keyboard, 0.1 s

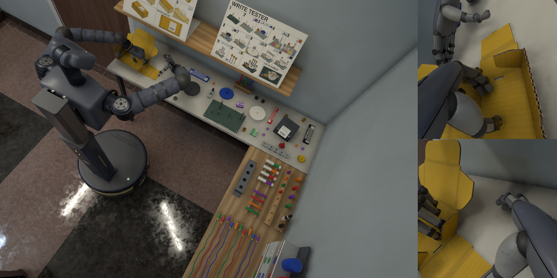R -157 1492 1217, -76 64 10, 15 2 99, 96, tips 15 -36 106, 21 130 107, 4 130 109, -13 131 105, -31 125 84. L -298 1506 1247, 3 99 12, -98 0 21, 41, tips 15 -18 124, 23 -73 124, 6 -75 125, -10 -41 66, -22 -39 60. Base. Camera 2324, 11 90 41, 99 -12 0

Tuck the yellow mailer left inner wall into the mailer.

R> d1 f1 w1 x1 L> index 0 0 1
